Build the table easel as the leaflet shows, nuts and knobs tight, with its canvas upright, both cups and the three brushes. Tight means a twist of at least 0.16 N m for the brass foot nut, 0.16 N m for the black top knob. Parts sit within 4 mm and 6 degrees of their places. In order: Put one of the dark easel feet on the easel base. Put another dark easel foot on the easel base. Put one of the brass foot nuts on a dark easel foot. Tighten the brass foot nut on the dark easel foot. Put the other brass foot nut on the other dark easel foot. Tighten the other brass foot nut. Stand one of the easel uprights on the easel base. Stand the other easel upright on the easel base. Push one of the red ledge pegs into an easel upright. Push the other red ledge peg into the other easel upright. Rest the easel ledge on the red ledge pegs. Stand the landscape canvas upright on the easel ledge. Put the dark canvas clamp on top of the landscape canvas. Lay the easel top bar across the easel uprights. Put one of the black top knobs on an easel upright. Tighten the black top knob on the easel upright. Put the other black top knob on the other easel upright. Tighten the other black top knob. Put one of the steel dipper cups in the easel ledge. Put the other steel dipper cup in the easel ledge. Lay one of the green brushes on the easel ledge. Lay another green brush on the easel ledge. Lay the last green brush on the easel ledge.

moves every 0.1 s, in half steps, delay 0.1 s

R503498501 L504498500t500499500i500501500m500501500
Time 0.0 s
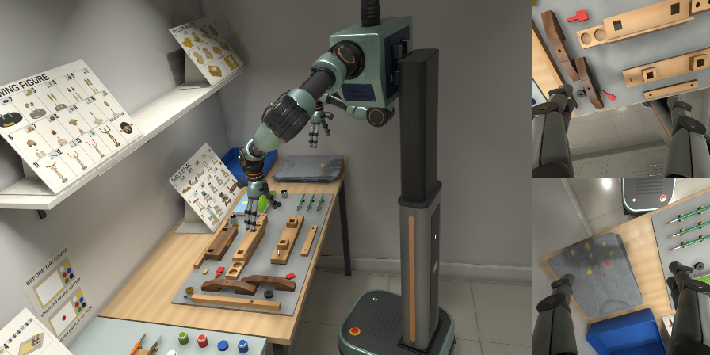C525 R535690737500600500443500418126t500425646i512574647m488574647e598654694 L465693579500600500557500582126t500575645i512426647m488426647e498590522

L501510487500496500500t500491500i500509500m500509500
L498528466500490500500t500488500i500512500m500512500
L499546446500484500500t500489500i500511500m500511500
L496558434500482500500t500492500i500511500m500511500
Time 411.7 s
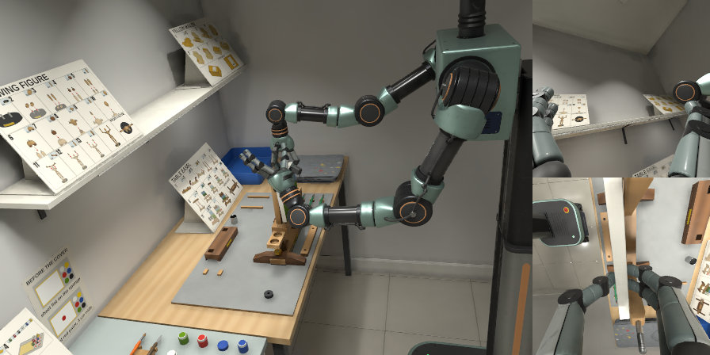C525 R491672619502600502405501531010t500486645i512513647m488514646e569620606 L478621557464424554561524575126t500593634i512408635m488408635e574653500

R504488500503502501500
R503482501
R504486498500500500500
hold
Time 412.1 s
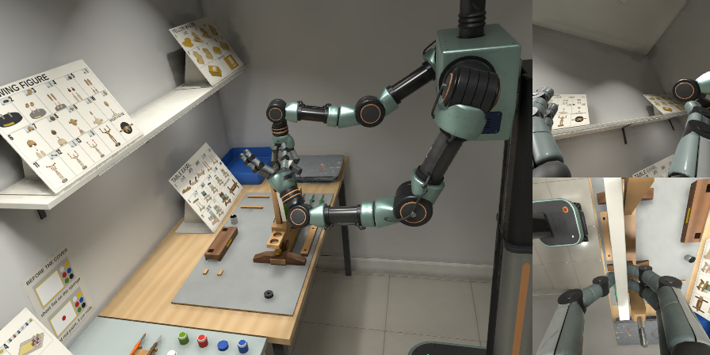C525 R491670619502600503405501532010t500486645i512513647m488513646e569620606 L478621557464424554561524575126t500593634i512408635m488408635e574653500

hold
hold
hold
R505496502495500504500
R508496503492500508500
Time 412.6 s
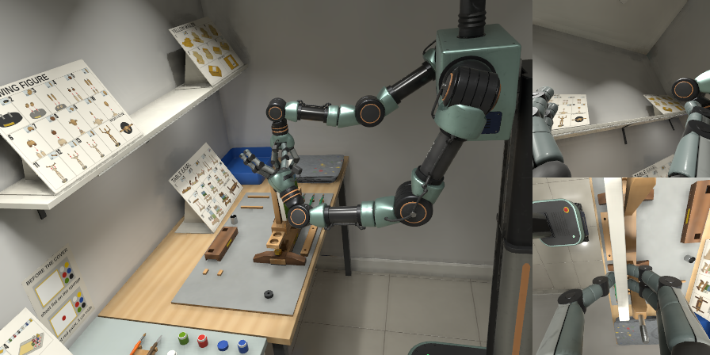C525 R491670619502600502405501531010t500486645i512513647m488513646e569620606 L478621557464424554561524575126t500593634i512408635m488408635e574653500

R507500506493500505500
R500502504
R499502503498500501500
hold
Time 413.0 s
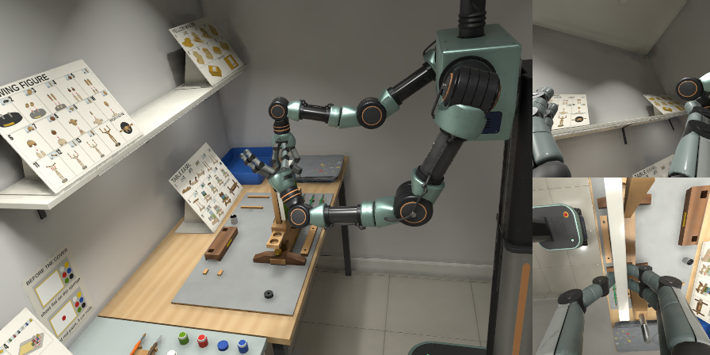C525 R492670620499600498405499531010t500486645i512513647m488513646e570622607 L478621557464424554561524575126t500593634i512408635m488408635e574653500

hold
hold
R504498498
R504502498
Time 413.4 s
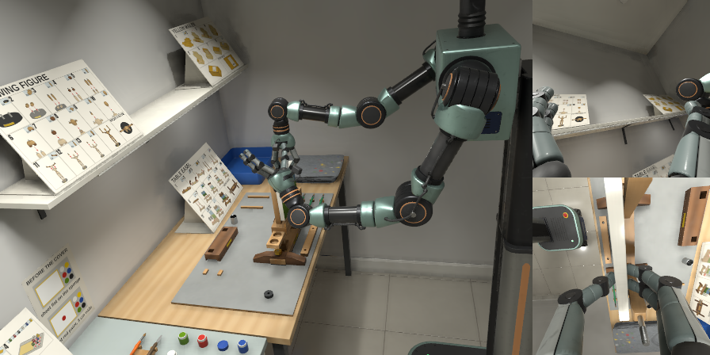C525 R491671620498600498405499531010t500486645i512513647m488513646e571622607 L478621557464424554561524575126t500593634i512408635m488408635e574653500

R504506498
R504508498
R504508498500502500500
R504510500
